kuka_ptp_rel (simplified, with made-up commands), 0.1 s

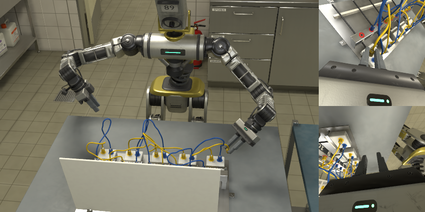R joints 48 73 -34 102 -70 100 109, 379 -320 201, -9 47 -88, -98 -18 1, 28. L joints 36 44 -14 83 -93 80 -35, 544 279 147, 37 -67 -65, -75 -62 21, 15. Torso joints 420. Base. Camera 1820 221 1240, -81 -14 -57, -15 99 -4

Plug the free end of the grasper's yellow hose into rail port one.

R: PTP_REL {A1 -0.02, A2 0.04, A3 0.01, A4 0.05, A5 0.02, A6 -0.03, A7 0.01}
L: PTP_REL {A1 4.49, A2 -3.41, A3 -1.19, A4 -8.54, A5 1.40, A6 1.36, A7 -9.90}
L: GRIP(0.5)
